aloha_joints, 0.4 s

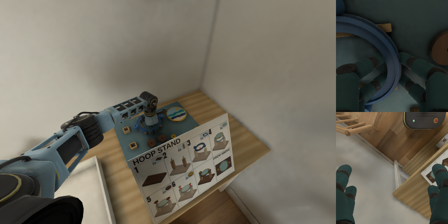R joints -32 83 61 131 -75 115 129, 308 -361 370, 0 0 -100, 0 100 0, 112, tips 19 -66 131, 19 66 131, -19 66 131, -19 -66 131. L joints 54 31 -64 54 -118 77 -118, 565 284 27, 0 0 -100, -73 -68 0, 13, tips 19 15 130, 19 -15 131, -19 -14 131, -19 16 131. Torso joints 780. Base. Head 20 46. Camera 129 27 681, 65 24 -72, 34 -94 0
[0.940, 0.540, -1.111, 0.936, -2.063, 1.336, -2.059, 0.12, 0.019, 0.015, 0.130, 0.019, -0.015, 0.131, -0.019, -0.014, 0.131, -0.019, 0.016, 0.131, -0.550, 1.454, 1.058, 2.284, -1.302, 2.014, 2.257, 1.00, 0.019, -0.066, 0.131, 0.019, 0.066, 0.131, -0.019, 0.066, 0.131, -0.019, -0.066, 0.131, 0.780, 0.000, 0.000, 0.000, 0.350, 0.798]

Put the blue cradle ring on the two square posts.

[0.986, 0.688, -1.089, 1.167, -2.009, 1.469, -2.104, 0.00, 0.018, -0.008, 0.119, 0.019, 0.020, 0.109, -0.019, 0.018, 0.111, -0.019, -0.019, 0.110, -0.549, 1.453, 1.059, 2.285, -1.301, 2.015, 2.258, 1.00, 0.019, -0.066, 0.131, 0.019, 0.066, 0.131, -0.019, 0.066, 0.131, -0.019, -0.066, 0.131, 0.780, 0.000, 0.000, 0.000, 0.348, 0.799]
